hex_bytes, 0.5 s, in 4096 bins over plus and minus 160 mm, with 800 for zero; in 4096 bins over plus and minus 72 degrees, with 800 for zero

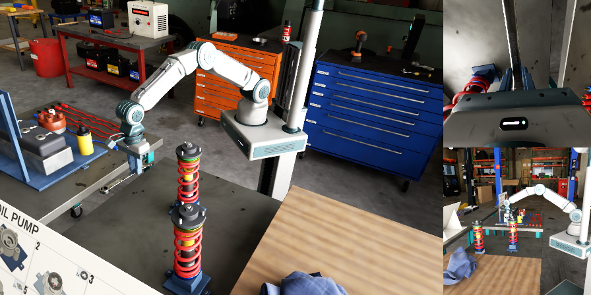R -261 680 926, 1 100 0, -83 1 55, 20. Base. Camera 868, 4 52 85, 100 -7 0

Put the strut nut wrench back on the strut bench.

677A21D177FC80277CFF7800800800
